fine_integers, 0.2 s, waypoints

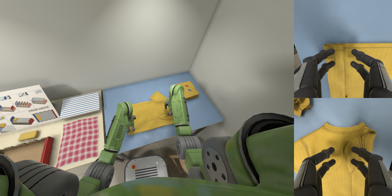R 465 -243 831, 0 0 -100, -100 -9 0, 42, tips 18 -29 147, 18 29 147, -18 29 147, -18 -29 147. L 390 72 824, 0 0 -100, 100 9 0, 42, tips 19 29 147, 18 -29 147, -18 -29 147, -18 29 147. Base. Head -8 56. Camera 103 -10 1593, 55 -8 -83, -14 -99 0
46464,-24276,83121,23180,-21194,83,4199,1846,-2889,14683,1842,2909,14708,-1842,2905,14680,-1842,-2893,14695,38980,7200,82379,21149,23199,-7,4203,1858,2880,14694,1842,-2923,14680,-1842,-2913,14690,-1842,2931,14703,0,0,0,-1402,9780

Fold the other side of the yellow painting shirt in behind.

47394,-23971,84976,23170,-21181,37,4213,1846,-2876,14681,1842,2920,14702,-1842,2919,14676,-1842,-2905,14689,39839,7289,84206,21166,23203,-17,4167,1858,2890,14692,1842,-2935,14674,-1842,-2923,14684,-1842,2943,14697,-2,2,1,-1427,9781
